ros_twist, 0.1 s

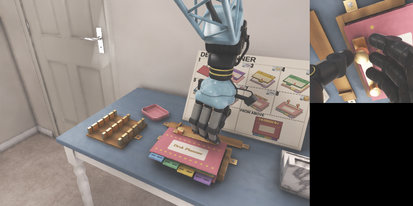R 788 -337 94, 0 0 -100, -99 17 0, 22, tips 0 -23 176, 30 19 178, 0 22 179, -30 19 178. Base. Camera 293 -522 450, 68 57 -46, 63 -77 -2

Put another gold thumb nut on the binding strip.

twist: {linear: {x: -0.007, y: 0.006, z: -0.020}, angular: {x: 0.00, y: 0.00, z: 0.00}}
gripper: {position: 0.007}
thumb: {thumb_x: 0.000, thumb_y: 0.000, thumb_z: 0.000}
index: {index_x: 0.000, index_y: 0.000, index_z: 0.000}
middle: {middle_x: 0.000, middle_y: 0.000, middle_z: 0.000}
ring: {ring_x: 0.000, ring_y: 0.000, ring_z: 0.000}
cmd_vel: {linear: {x: 0.000, y: 0.000}, angular: {z: 0.00}}
